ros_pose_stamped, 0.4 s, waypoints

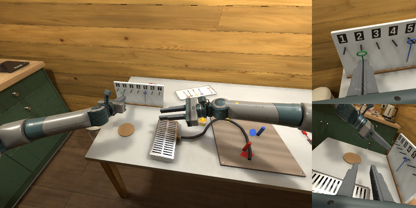R 594 44 117, 7 94 -33, 98 -1 18, 30. L 721 288 93, 93 -4 -36, -4 -100 1, 1. Base. Camera 139 12 579, 75 10 -66, 14 -99 0
right_pose: {position: {x: 0.5935, y: 0.0436, z: 0.1169}, orientation: {x: -0.543, y: -0.610, z: -0.458, w: 0.352}}
right_gripper: {position: 0.0299}
left_pose: {position: {x: 0.7208, y: 0.2878, z: 0.0927}, orientation: {x: 0.825, y: -0.013, z: 0.564, w: 0.014}}
left_gripper: {position: 0.0014}
base: {forward: 0.0000, left: 0.0000, turn_left: 0.000}

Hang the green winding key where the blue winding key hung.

right_pose: {position: {x: 0.5937, y: 0.0435, z: 0.1168}, orientation: {x: -0.543, y: -0.610, z: -0.458, w: 0.351}}
left_pose: {position: {x: 0.7275, y: 0.2872, z: 0.0881}, orientation: {x: 0.825, y: -0.013, z: 0.564, w: 0.014}}
left_gripper: {position: 0.0004}
